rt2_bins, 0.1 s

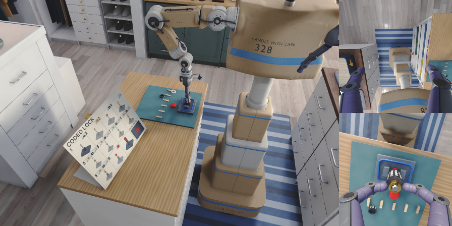R 14 -401 114, 1 9 -100, 99 13 3, 28, tips 0 -23 130, 0 21 131. L 396 82 616, 1 0 -100, 0 -100 0, 126, tips 0 75 146, 0 -74 147. Base. Camera 1119 -258 1062, -69 -16 -70, -22 98 -1

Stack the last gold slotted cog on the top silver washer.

0 128 129 129 128 128 128 198 128 128 128 128 128 128 128 128 128 128 128 128 0 128 128 128 128 128 128 128 128 128
